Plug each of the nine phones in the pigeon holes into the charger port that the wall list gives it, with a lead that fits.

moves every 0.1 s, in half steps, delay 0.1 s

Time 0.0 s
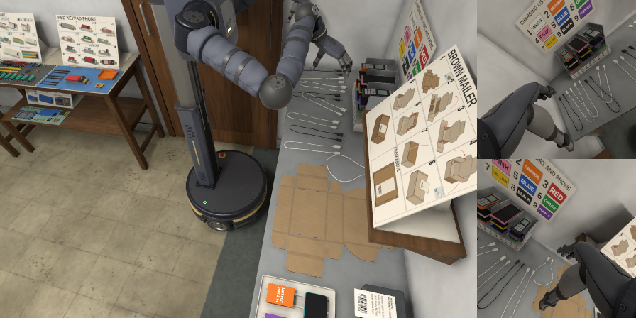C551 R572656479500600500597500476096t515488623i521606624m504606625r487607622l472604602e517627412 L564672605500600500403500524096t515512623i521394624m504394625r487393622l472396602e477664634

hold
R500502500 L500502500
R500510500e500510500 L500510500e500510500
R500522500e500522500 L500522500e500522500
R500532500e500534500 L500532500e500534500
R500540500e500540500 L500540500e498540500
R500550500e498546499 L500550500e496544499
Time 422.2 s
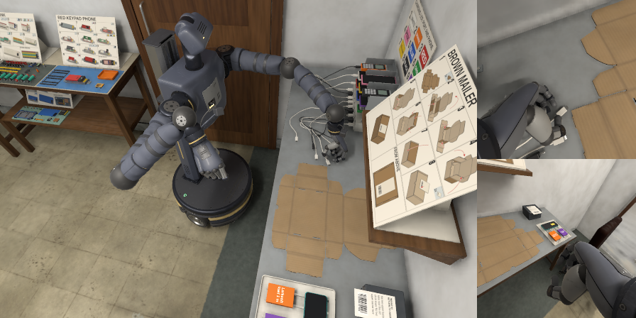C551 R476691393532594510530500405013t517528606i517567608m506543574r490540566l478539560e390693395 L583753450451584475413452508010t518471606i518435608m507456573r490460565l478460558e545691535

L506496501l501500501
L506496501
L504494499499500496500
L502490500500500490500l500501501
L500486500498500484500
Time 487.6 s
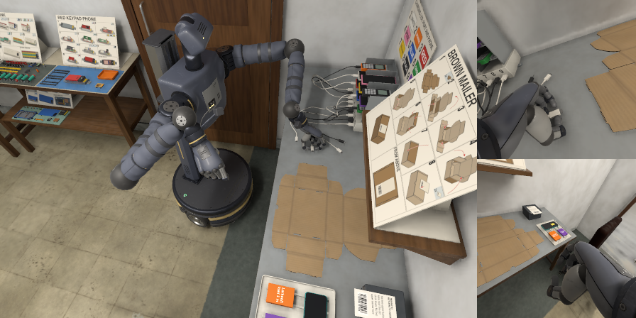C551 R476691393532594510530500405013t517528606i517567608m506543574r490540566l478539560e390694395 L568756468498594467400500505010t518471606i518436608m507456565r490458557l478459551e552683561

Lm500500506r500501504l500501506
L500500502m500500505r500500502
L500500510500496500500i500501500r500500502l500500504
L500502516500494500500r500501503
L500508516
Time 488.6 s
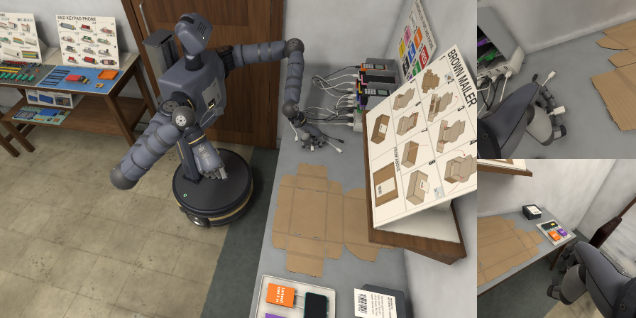C551 R476691393532594510530500405013t517528606i517567608m506543574r490540566l478539560e390694395 L568757471500594467400501502010t518471606i518436607m507457574r490460566l478461560e553684563

Lt499496501i501504501
Lt499495501
Li501505500
Lt499497500i500505500
Li500505500
Lt499502500i500501500
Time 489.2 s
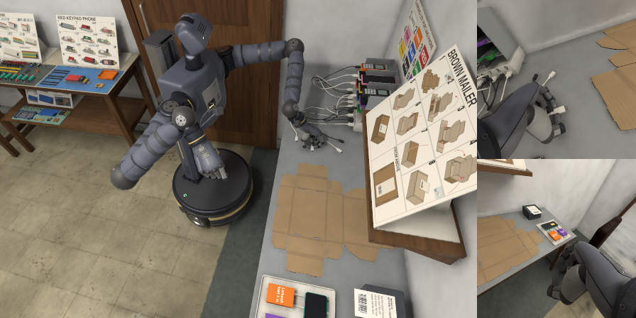C551 R476691393532594510530500405013t517528606i517567608m506543574r490540566l478539560e390694395 L568757472500594467400501502003t518467606i519441608m507457574r490460566l478461560e552683563

Lt500495497i501506496m500500499r500500499l501500499
Lt501487493i503512492m500500497r500500497l501500497
Lt502482490i504516489
Lm500500497r500500497
Lt501482490i499518489m500500497r500500497l500500498
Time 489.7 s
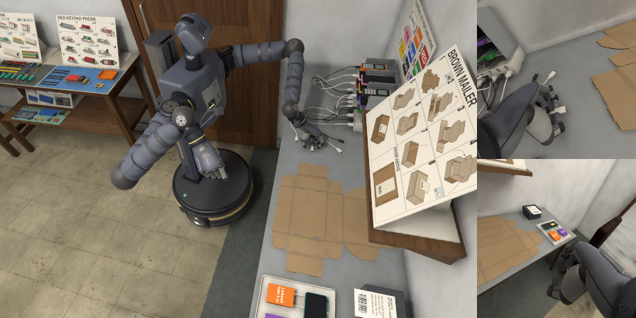C551 R476691393532594510530500405013t517528606i517567608m506543574r490540566l478539560e390694395 L568757472500594467400501502001t519466605i523443607m507457572r490460563l479460557e552684563

Lt502481490m500500497l500500498
Lm500500497r500500497l501499498
Lt501481488m500500497r500500497l501499498
L500508500498500500500
L498508500488500501500i503518488m500500497r500499498l500500498
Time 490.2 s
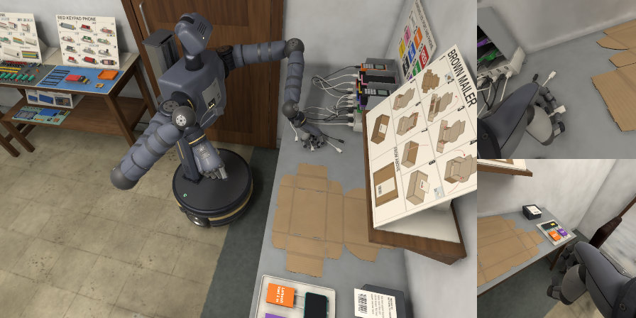C551 R476691393532594510530500405013t517528606i517567608m506543574r490540566l478539560e390694395 L568757472500594467400501501001t519466606i519443608m507457567r490460559l479460554e552683563

L498508500476500502500
L500510500472500503500
L500510500472500503500m500499499r499499499l500499499
L500510500476502502500
L500508500484502502500
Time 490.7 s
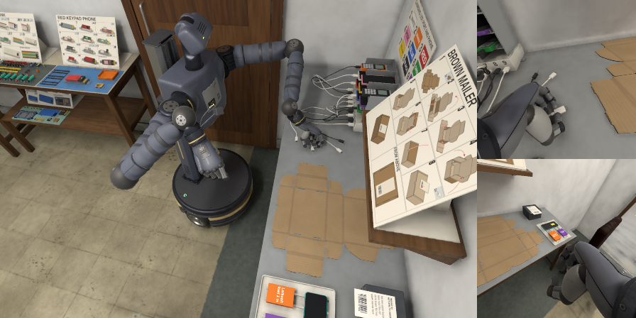C551 R476691393532594510530500405013t517528606i517567608m506543574r490540566l478539560e390694395 L568757471500586449400501501001t519466606i519443608m507457564r490459557l479459552e554689571

L500488498500500500500m500499499r500499499l500499499
L500466498515500501500
L501452498518500500500t501483490i503517489r500499499
L500454500518500500500t501486492i502514491r500499499e493450477
L500472500512500499500t501490494i502511493m500500499l500500499e494464483
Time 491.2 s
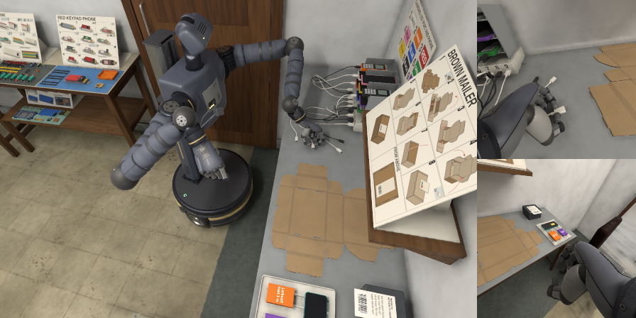C551 R476691393532594510530500405013t517528606i517567608m506543574r490540566l478539560e390694395 L568751471500587451400500502002t518466606i519443608m507455563r490458556l478458551e553685571

Lt500492496i501509495
hold
Lt501492496
hold
hold
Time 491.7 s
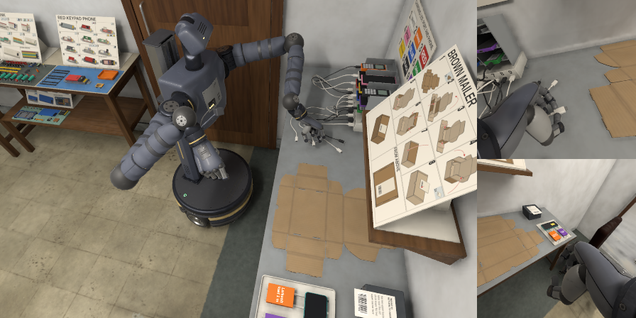C551 R476691393532594510530500405013t517528606i517567608m506543574r490540566l478539560e390693395 L568748471500590456400501501002t518466606i518443608m507455562r490457555l478458550e552680569

L498500500
hold
hold
hold
L503478522502490501500
L506458542502478501500
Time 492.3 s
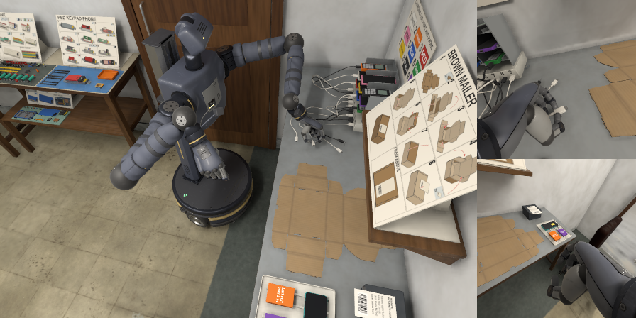C551 R476691393532594510530500405013t517528606i517567608m506543574r490540566l478539560e390693395 L568748471500590456400501502002t518466606i518443608m507455562r490457555l478458550e552680569

L507440556502470501500t501491495i502510494m500500501l501500501
L509434566502466501500t501488494i503512493
L512434567504464501500t501486493i503513491
L516440566504464501500t501485491i502515489
L518450566504464501500t502483490i500516488
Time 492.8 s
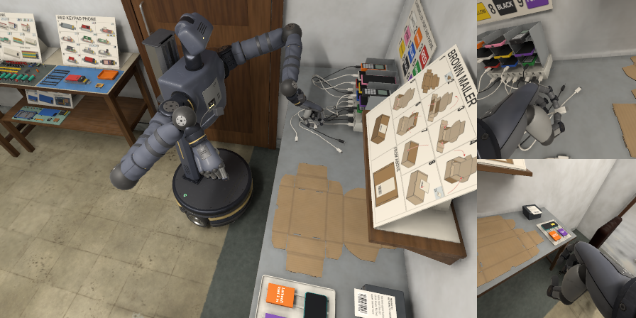C551 R476691393532594510530500405013t517528606i517567608m506543574r490540566l478539560e390693395 L571733486511591459403500475002t518466606i522443609m507455563r490457555l478458551e550672578

L521460565505464503500t503481489i503518487
L527470563503464503500e489480523
L531476562502464501500t502481488
L533482562504464501500t502482489i504517488
L533486560504464501500t502485492i503514491
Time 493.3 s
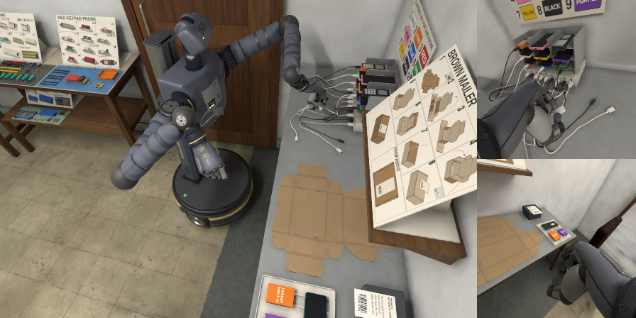C551 R476691393532594510530500405013t517528606i517567608m506543574r490540566l478539560e390694395 L578723504521592467417499444002t518466607i519443608m507455563r490457555l478458551e547666585

L533486562503462503500t501490494i502510493m500500499l500500499
L533486562503462503500t501491495i502509494
L539488559504464501500
L546494557504464501500i502509495
L555498557507464503500
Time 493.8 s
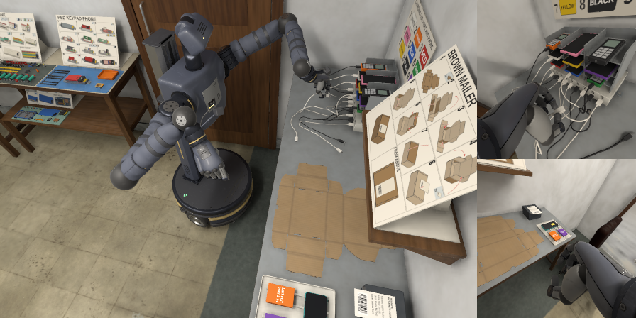C551 R476691393532594510530500405013t517528606i517567608m506543574r490540566l478539560e390694395 L587719521529593478440500420002t519466606i518443608m507455562r490457555l478458550e546666589

L562504555509466502500
L572508551509466502500
L578512545509468502500e511508467
L580514533509474502500i502510494m500500501l500500501
L576516519506482501500t501489494i502512493
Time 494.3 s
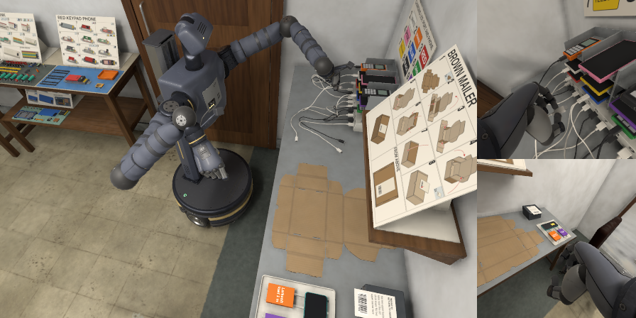C551 R476691393532594510530500405013t517528606i517567608m506543574r490540566l478539560e390693395 L605721536531595494469505405002t519466606i519443608m507455562r490457555l478458550e548668585

L564516503504490499500t501487493i501513491
L552512494t501485492i500515490
L529506493t502483490i500516488
Lt502481489i501518487
Lt503483490i502517488
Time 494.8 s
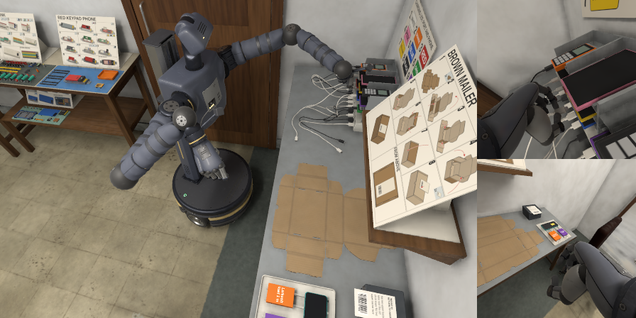C551 R476691393532594510530500405013t517528606i517567608m506543574r490540566l478539560e390693395 L621724537530595500478507403002t518466606i520443608m507455563r490457555l478458551e550672575

Lt502487493i502513492m500500499l500500499
L502500500t501491495i501509494r500499499
L508498498r500499500
L511498495l501500500
L511498495
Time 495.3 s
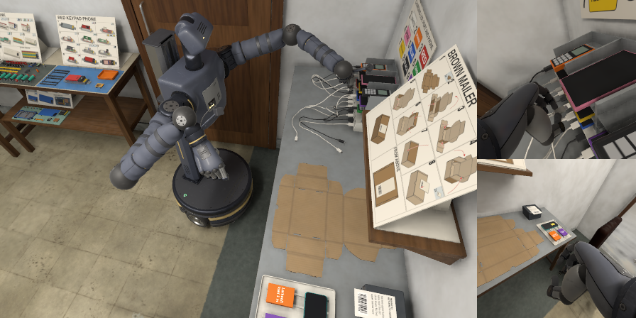C551 R476691393532594510530500405013t517528606i517567608m506543574r490540566l478539560e390693395 L621724537531595500477508403002t519466607i518443608m507455562r490456555l477458550e551673574

L507500496
L506500499
L506500499
L508500498t501489495i502510494m500500501l500500501
L508500498t502487493i503512492r500501500
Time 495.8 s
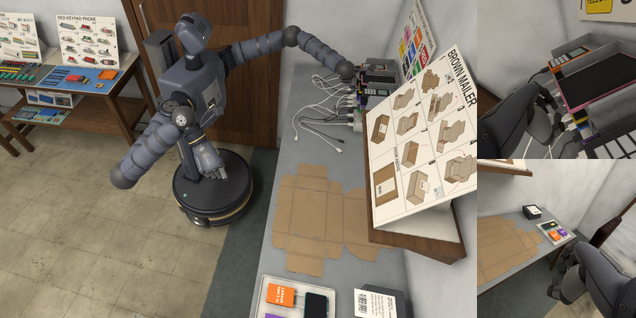C551 R476691393532594510530500405013t517528606i517567608m506543574r490540566l478539560e390693395 L623724536531595500477508403002t519466606i518443608m507455562r490456555l478458550e551673572

Lt502485492i503514491
Lt502484490i503516489
Lt502482489i504517488
Lt502481488i504518487
hold
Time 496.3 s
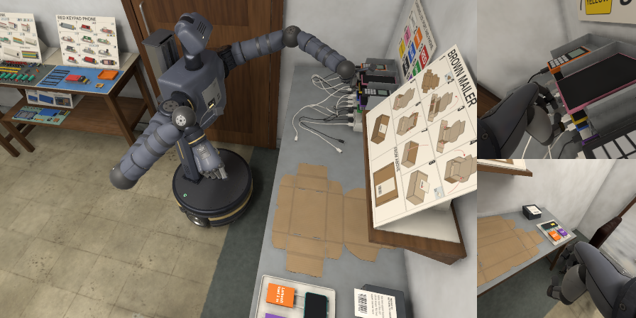C551 R476691393532594510530500405013t517528606i517567608m506543574r490540566l478539560e390693395 L624724536531595500477508403002t518466606i519443608m507455563r490457556l478458551e551673572

hold
hold
L506502499t503478486i505520485
L506504499
L508504498i505521484
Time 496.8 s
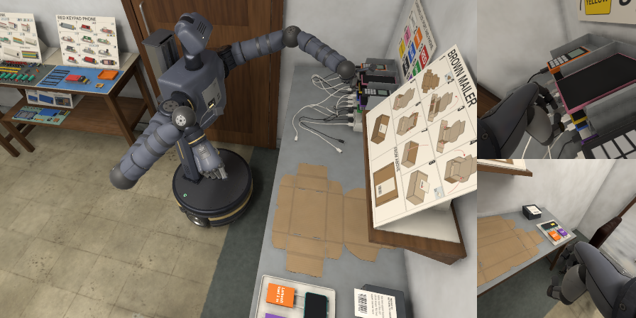C551 R476691393532594510530500405013t517528606i517567608m506543574r490540566l478539560e390693395 L624724536531595500477508403002t518466606i518443608m507455563r490457556l478458551e551673572

L508504500
L510504500
L512504497
hold
L512502497
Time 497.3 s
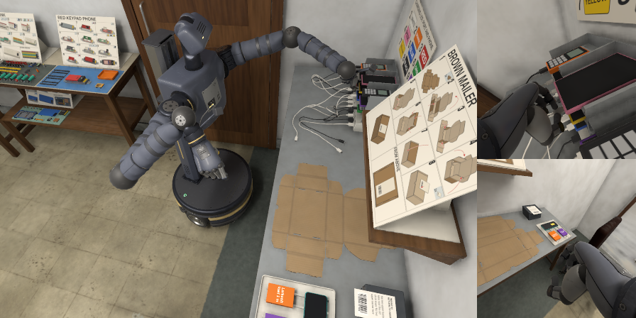C551 R476691393532594510530500405013t517528606i517567608m506543574r490540566l478539560e390693395 L624724536531595500477508403002t518466607i518443608m507455563r490457556l478458551e551674571

hold
hold
hold
hold
hold
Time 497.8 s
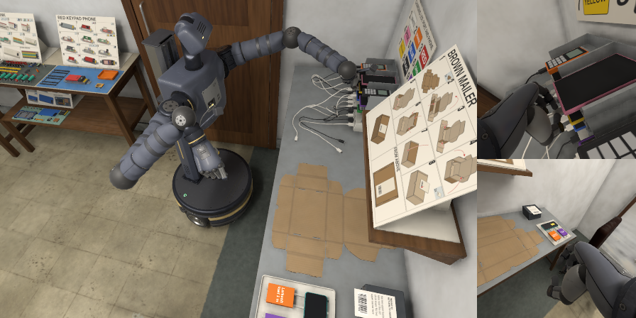C551 R476691393532594510530500405013t517528606i517567608m506543574r490540566l478539560e390693395 L625724536531595500477507403002t517466607i518443608m507455563r490457556l478458551e551674570

L506502499t503483491i503515490
L504502499t501495498i501505498
L502502500t500501500i500499500
Lt500503500i499498500
L502502500t500504500i499496500
L498502500t500504500i499496500
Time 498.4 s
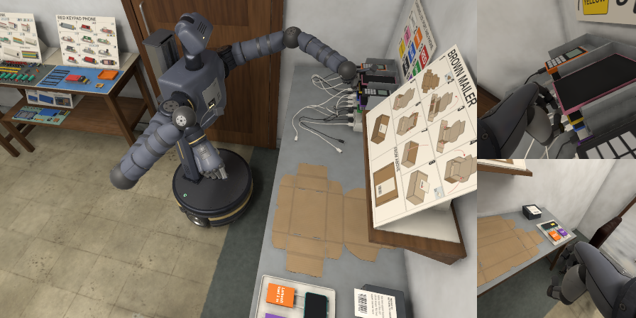C551 R476691393532594510530500405013t517528606i517567608m506543574r490540566l478539560e390693395 L625724536531595500477507403004t517467607i518442608m507455563r490457556l478458551e551674571

L490502502496500499500t500502500i500496500m500500501r500500501l500501501
L483502506491498498500m500501505r500502504l501502503
L480504509489498496500t500499500m500501506r500501504l501502505
L479504507489500496500m500500506r500502506l500501503
Lm500500506r500501505l501502503
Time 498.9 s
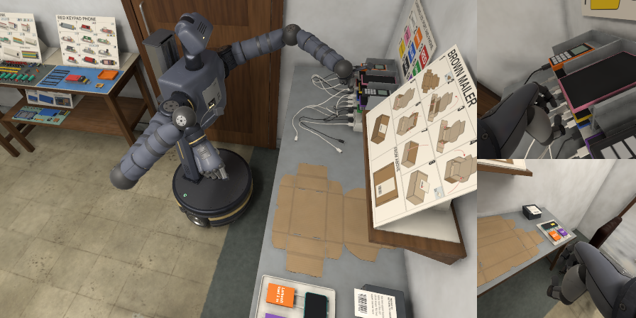C551 R476691393532594510530500405013t517528606i517567608m506543574r490540566l478539560e390693395 L622725537533594494478502402008t517470607i518437608m507456568r490459560l478460555e551673576

L496500499m500500505r500500504l501502503
L499500496498500500500r500500502l501501503
Lr500500502
Lt500496500i500505500m500500501l500499502
L500504498t500495500
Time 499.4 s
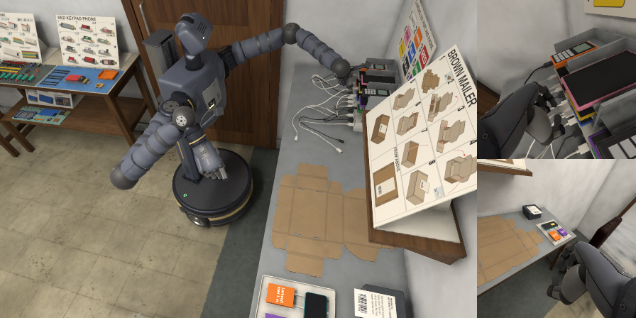C551 R476691393532594510530500405013t517528606i517567608m506543574r490540566l478539560e390693395 L621725537533594492478499402008t517469607i518437608m507456574r490460565l479461558e550673579

L501508494i500506500
Li501506500
Lt500499500i501506500
Lt500499500i501506499
hold
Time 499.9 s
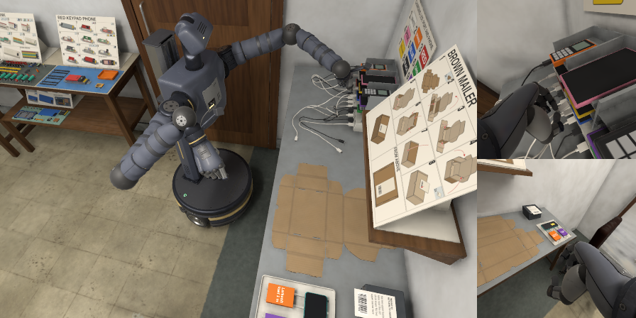C551 R476691393532594510530500405013t517528606i517567608m506543574r490540566l478539560e390693395 L621726536533594492478499402000t517464607i519446609m507456574r490460566l479461560e551674578

Lt501495497i501507496m500500499r500500499l500500499
Lt501490494i502510493m500500497r500500497l500500497
L502496501l501500497
L502492501m500500497r500500497
L502494501t501490495i502511494m500500497r500500497l501499498
Lt502488493i503513492m500500497l500500498
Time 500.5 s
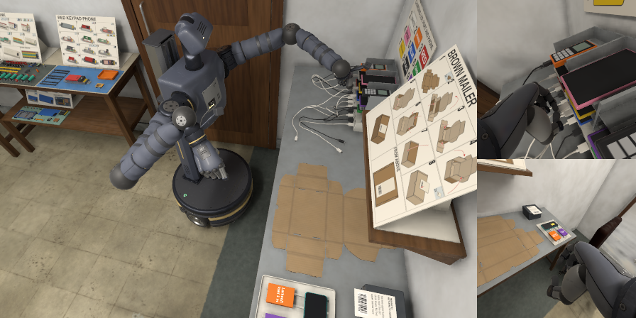C551 R476691393532594510530500405013t517528606i517567608m506543574r490540566l478539560e390693395 L621725536533594492478499402000t517463606i519448607m507456571r491460562l479461557e550673578

Lt502486492i503514490m500500497r499500497l500500498
Lt503484490i504516488m500500497l500500498
Lt503481488i504518486m500500497r500499497l500499498
L503500505m500500497l500499498
L506502507t503482489i504518487m500500497r500499498l500499498
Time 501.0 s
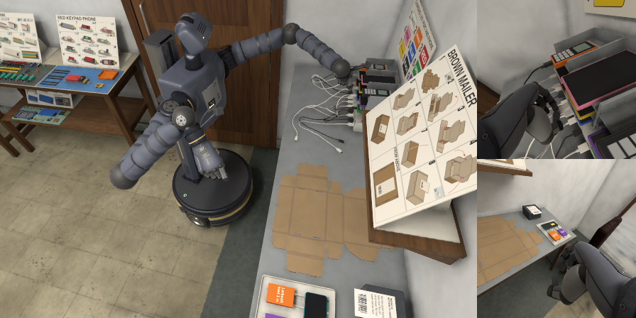C551 R476691393532594510530500405013t517528606i517567608m506543574r490540566l478539560e390693395 L621725536533594492478499402000t517462605i519449608m507456566r490459559l479460554e550673578

L509502504t503483490i504517488m500499498r499499499
L512502499t503482489i504517487l500499499
L514502497t504481488i504518486r500498499
L517502494
L519502493t504484490i504516488
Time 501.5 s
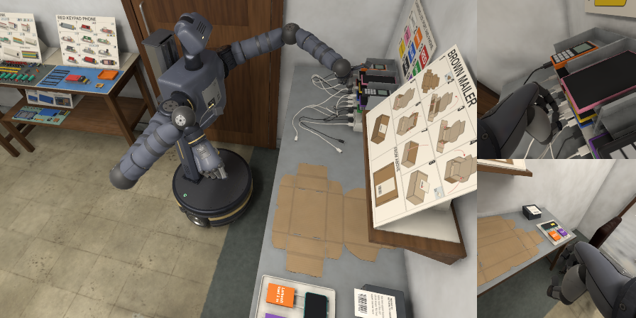C551 R476691393532594510530500405013t517528606i517567608m506543574r490540566l478539560e390693395 L621726537533594492478499402000t515462606i519449608m507455563r490458557l478458551e551674579

L520502491t504487493i503514491
Li503513491m500500501r500501501l501500501
hold
Lt504485491i503514490
Lt504487492i503513491
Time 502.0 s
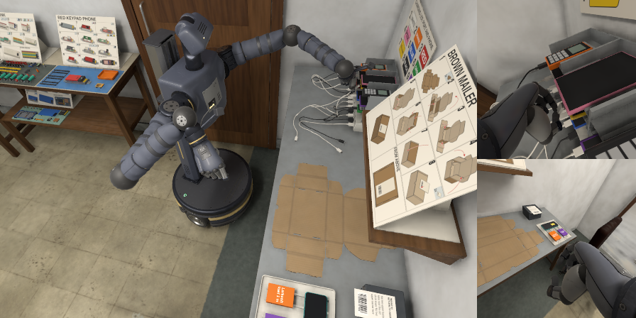C551 R476691393532594510530500405013t517528606i517567608m506543574r490540566l478539560e390693395 L624726536533594492478499402000t516462606i519449608m507455564r490458557l479458552e551674576

Lt503490495i502510494m500501501r500500501l500501501
L502500501i502509494m500501502r500500502
R502500500 Li502510494l500501501
Lt503489494i502510493
L500500500i502511493
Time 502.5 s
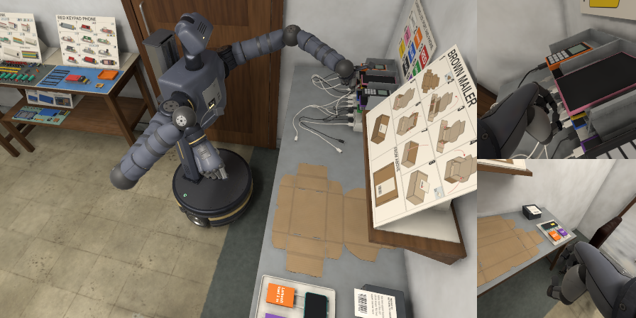C551 R476691393532594510530500405013t517528606i517567608m506543574r490540566l478539560e390693395 L624726536533594492478499402000t516462606i519450608m507456566r490458559l478459553e551674576

Lt503488493i502512492
L501500498t503487493
L500502498i502513491
Lt504486492r500500499
L498504500t504485491i503514490
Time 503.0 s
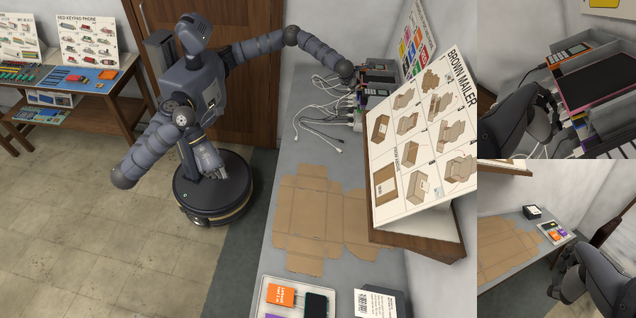C551 R476691393532594510530500405013t517528606i517567608m506543574r490540566l478539560e390693395 L624726536533594492478499402000t516462606i520449608m507456566r490458559l478460553e551674576

L498506500
L498506500m500499499l500499499
L498506500t504488493i503511492m500499498r499499498l500499498
L496506501t503490495i502509494m500499497
L496506501
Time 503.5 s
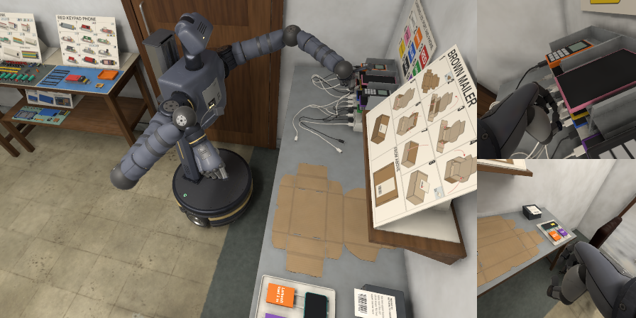C551 R476691393532594510530500405013t517528606i517567608m506543574r490540566l478539560e390693395 L623728536533594492478499402000t515462606i519450608m507455565r490458558l478459552e551675577

L499506502r500500499
L498506500
L496506501
L496506501
hold
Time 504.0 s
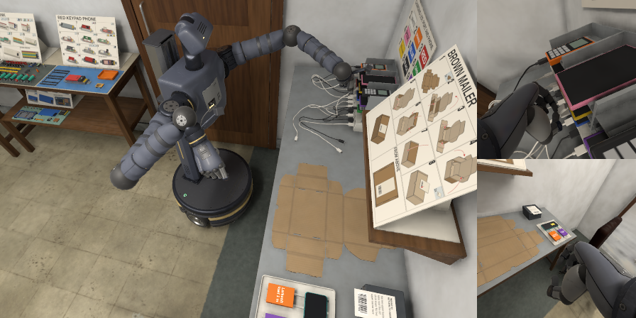C551 R476691393532594510530500405013t517528606i517567608m506543574r490540566l478539560e390693395 L623729536533594492478499402000t515463606i519449608m507455563r490457556l478459551e551675577

hold
hold
L496498501
L490496502
R498500500 L482492504
L477488506
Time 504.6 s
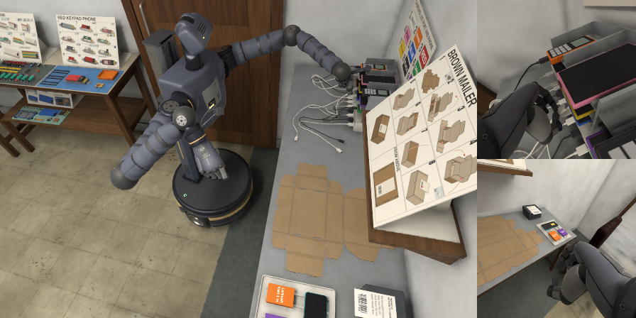C551 R476691393532594510530500405013t517528606i517567608m506543574r490540566l478539560e390693395 L622729537533594492478499402000t515463606i519449608m507455563r490457556l478459551e551675578

L473484506
L471482507
L473482506
L477484506
L486492503
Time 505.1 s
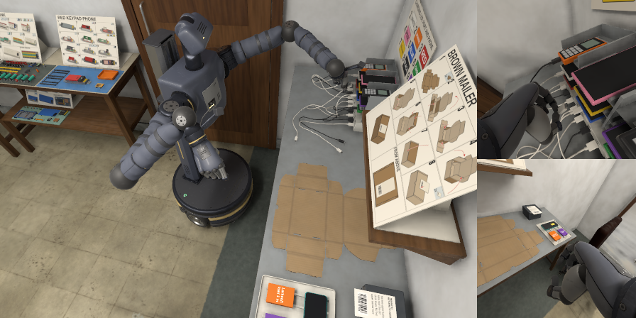C551 R476691393532594510530500405013t517528606i517567608m506543574r490540566l478539560e390693395 L615725538534594492478499402000t515463606i519449608m507455563r490457556l478459551e550672584

hold
L500500500
hold
L495498497500502500500
L474492488500512500500
R500500500 L451486475500522502500
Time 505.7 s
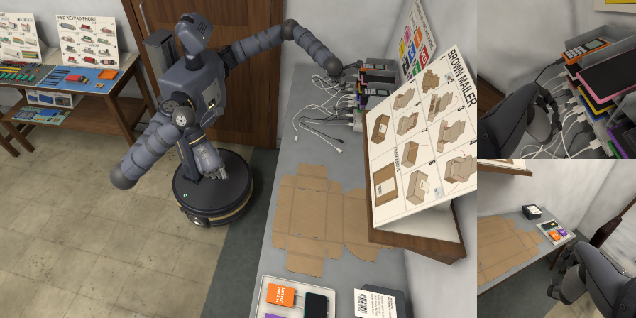C551 R476691393532594510530500405013t517528606i517567608m506543574r490540566l478539560e390693395 L612724538533594492477499403000t515463606i519449608m507455563r490457556l478459551e549672585

L436482466500528502500e488478519
L431482461501530504500t503489494i502511493
L433486458501532504500t504487492i503512491
L438492455501532504500t504485491i503514490
L446500453500532502500t504486492i503513490l500499499
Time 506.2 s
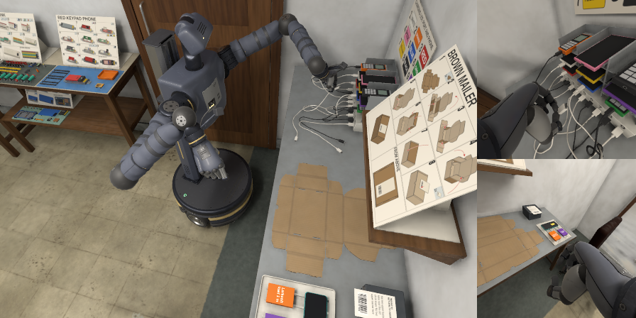C551 R476691393532594510530500405013t517528606i517567608m506543574r490540566l478539560e390693395 L596720529528595485454500411000t515463606i519449608m507455563r490457556l478459551e547667590

L454506451502532501500t504488493i503511492r500499499
L461512450502532501500t503490495i502510494
L467518448500532502500
L469522448500532502500
L471522447500532502500i502510493
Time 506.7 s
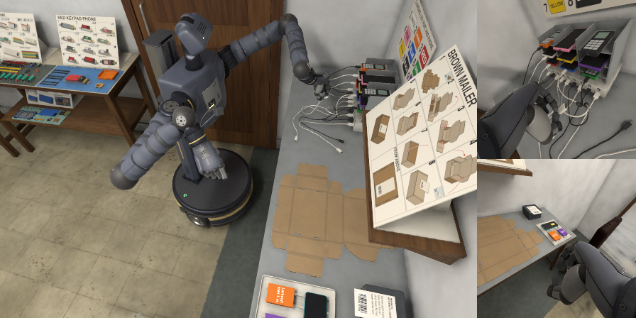C551 R476691393532594510530500405013t517528606i517567608m506543574r490540566l478539560e390693395 L584722516522595479430500429000t515463607i519450608m507455563r490456555l478458550e547666587

L473522447500532502500
L473522447500532502500e504502474
L473524449502532500500e504502474
L473524449502532500500t503488493i502511492e505506476
L478528450500532502500t503489494i502510493e506512474
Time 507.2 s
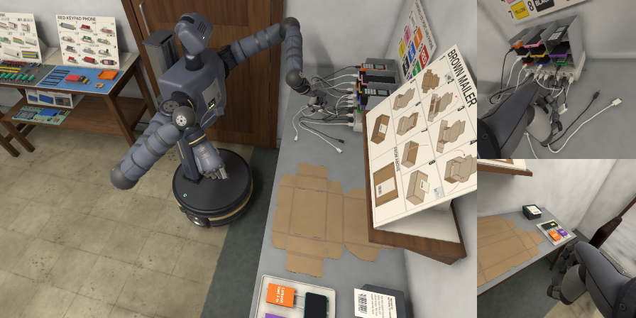C551 R476691393532594510530500405013t517528606i517567608m506543574r490540566l478539560e390693395 L576729501514596475412500453000t515463607i519450608m507455563r490456555l478458550e548668580

L482528449500530502500e507512476
L485532452500530500500i502511492e506514474
L488534451502530500500i502510493
L490536451502528500500i502511492
L492538450502528500500i502510493
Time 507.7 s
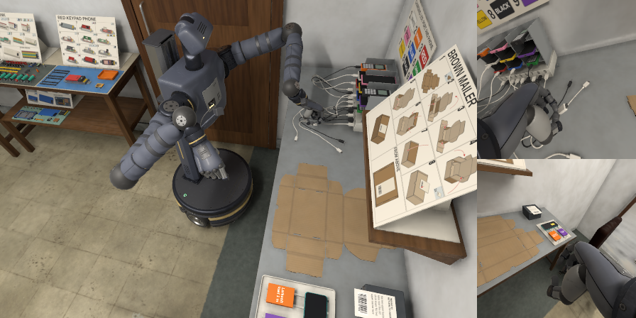C551 R476691393532594510530500405013t517528606i517567608m506543574r490540566l478539560e390693395 L571737487505596474402500480000t515463607i519450608m507455563r490456555l478458550e550671573

L493540454502528500500t503487493i502512492
L494540456502526500500t504485492i503513490
L496544466500518500500t504483490i503515488
L496544474500510500500t505482489i504516487
L498540484
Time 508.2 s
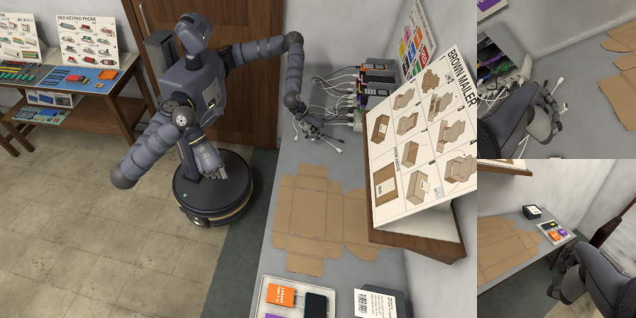C551 R476691393532594510530500405013t517528606i517567608m506543574r490540566l478539560e390693395 L569748475499597475400500503000t515462607i519450608m507455563r490456555l478458550e552677565

L500534490t504487492i503512491m500500499
L501520496t503490494i502510493
hold
hold
hold
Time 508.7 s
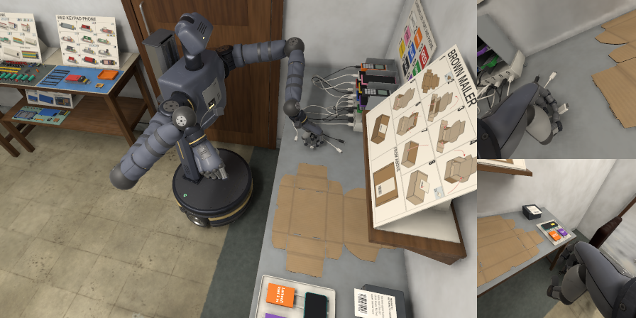C551 R476691393532594510530500405013t517528606i517567608m506543574r490540566l478539560e390693395 L568755473499597476400500505000t516463607i520450608m507455562r490456555l478458550e552682562

Li502509493m500500501l500501501
Lt503494497i501503496m499501504r500502502l501502502
Lt502502500i499493499m499500507r500502504l501503504
Lt502507500i499487499m499501509r500502509l501501505
Lt501509501i498487500m500500506r500501505l501501504
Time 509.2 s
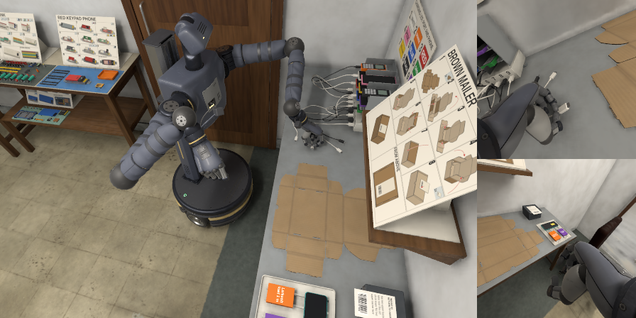C551 R476691393532594510530500405013t517528606i517567608m506543574r490540566l478539560e390693395 L568755473499597475400500505000t517463606i520447608m506456566r490458557l478460552e552682562

hold
Lt500503500i499497501m500500502r500500502l500500502
Lm500501503l500500502
Li500501500m500500502r500500502
Lm500500501r500500502l500500502
L500500500498500500500
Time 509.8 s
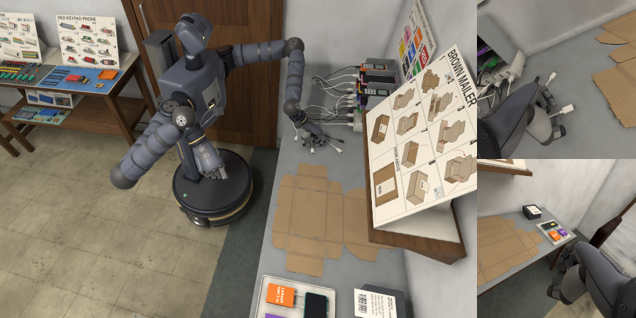C551 R476691393532594510530500405013t517528606i517567608m506543574r490540566l478539560e390693395 L568755473499597475400500505011t518471607i518435608m506456574r490459565l478461558e552682562

L500498500496500501500r500501501l501500501
L498498500492500502500
L498498500490500500500
L500498500492500500500
hold
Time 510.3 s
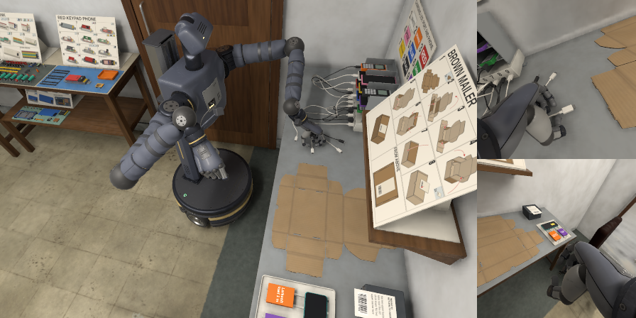C551 R476691393532594510530500405013t517528606i517567608m506543574r490540566l478539560e390693395 L568755473499595470400500505011t518471607i518435608m506456574r490460566l479461559e552682564

L500500500498500500500
hold
hold
L497504488498502500500
L494508477
L495516479
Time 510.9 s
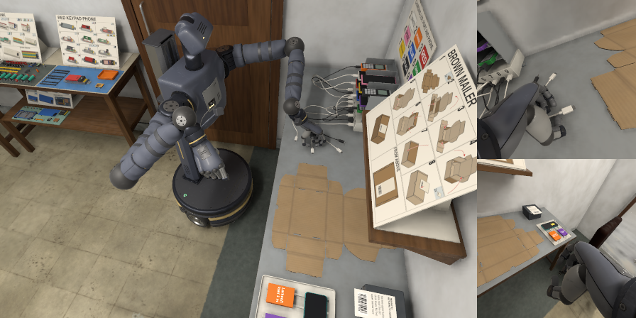C551 R476691393532594510530500405013t517528606i517567608m506543574r490540566l478539560e390693395 L568755472498595468400500505011t518471607i518435608m506456574r490460566l479461559e553683564

L498518490
L500514498
hold
L500508500500500500500
Lt500500501
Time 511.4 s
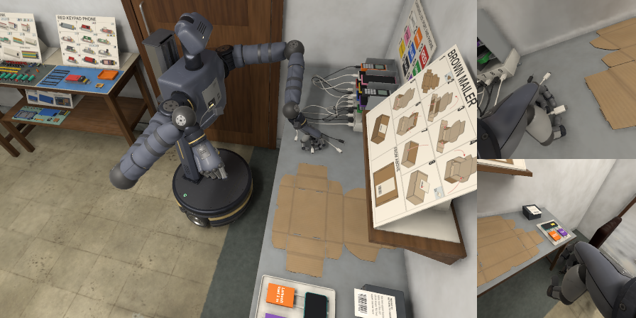C551 R476691393532594510530500405013t517528606i517567608m506543574r490540566l478539560e390693395 L567757468498594467400500506010t518471606i518436608m506456574r490460566l479461559e553685561

Lt500496501i500504501
L500510500501500496500
L502510500500500490500t500496500i501505500
Li501505500
Lt499498501i500506500
L502510501t499498501i500505500
